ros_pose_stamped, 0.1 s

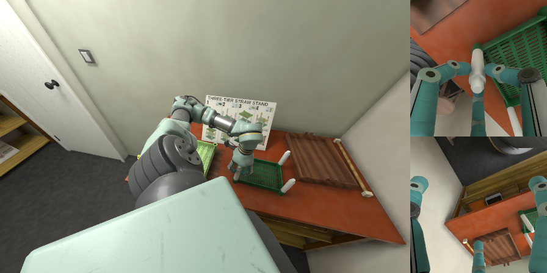R 431 -139 321, 0 0 -100, 0 100 0, 142, tips 0 -82 147, 71 41 147, -71 41 147. L 335 333 121, 0 0 -100, 61 79 0, 23, tips 0 18 144, 18 -10 145, -17 -10 145. Base. Head 67 46. Camera 57 77 698, 27 65 -72, 92 -38 0
right_pose: {position: {x: 0.4307, y: -0.1389, z: 0.3209}, orientation: {x: 0.000, y: -1.000, z: 0.001, w: 0.001}}
right_gripper: {position: 0.1421}
right_thumb: {thumb_x: 0.0000, thumb_y: -0.0818, thumb_z: 0.1467}
right_index: {index_x: 0.0707, index_y: 0.0408, index_z: 0.1467}
right_middle: {middle_x: -0.0707, middle_y: 0.0408, middle_z: 0.1467}
left_pose: {position: {x: 0.3355, y: 0.3327, z: 0.1209}, orientation: {x: 0.321, y: 0.947, z: 0.002, w: 0.001}}
left_gripper: {position: 0.0229}
left_thumb: {thumb_x: 0.0000, thumb_y: 0.0184, thumb_z: 0.1440}
left_index: {index_x: 0.0176, index_y: -0.0103, index_z: 0.1445}
left_middle: {middle_x: -0.0167, middle_y: -0.0104, middle_z: 0.1445}
base: {forward: 0.0000, left: 0.0000, turn_left: 0.000}
head: {pan: 1.178, tilt: 0.794}

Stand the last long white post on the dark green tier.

right_pose: {position: {x: 0.4302, y: -0.1391, z: 0.3211}, orientation: {x: 0.000, y: -1.000, z: 0.000, w: 0.002}}
left_pose: {position: {x: 0.3334, y: 0.3340, z: 0.1664}, orientation: {x: 0.321, y: 0.947, z: 0.001, w: 0.000}}
left_gripper: {position: 0.0616}
left_thumb: {thumb_x: 0.0000, thumb_y: 0.0414, thumb_z: 0.1461}
left_index: {index_x: 0.0375, index_y: -0.0213, index_z: 0.1465}
left_middle: {middle_x: -0.0356, middle_y: -0.0214, middle_z: 0.1465}
base: {forward: 0.0000, left: -0.0001, turn_left: 0.000}
head: {pan: 1.175, tilt: 0.795}
